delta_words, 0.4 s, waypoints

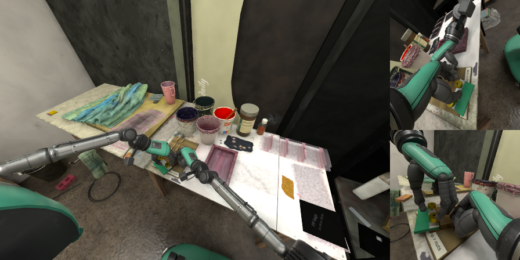R -117 559 393, -65 69 32, -13 -51 85, 0, tips 21 44 80, 19 40 121, 6 44 75, -10 40 66, -22 38 60. L -158 537 349, 0 100 2, -99 1 -13, 33, tips 15 -23 124, 24 -71 125, 6 -71 125, -10 -41 64, -22 -39 57. Base. Camera 596, -3 69 73, 100 4 0

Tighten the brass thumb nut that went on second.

R right 1 down 11 near 2 tipnear 1 tipright 1t500500500i500498499m500500500r500500500l500500500 L right 3 near 2 tipnear 1 ccw 32 tipright 1 open 1t500500500i500500500r500500501l501500503 B500500500
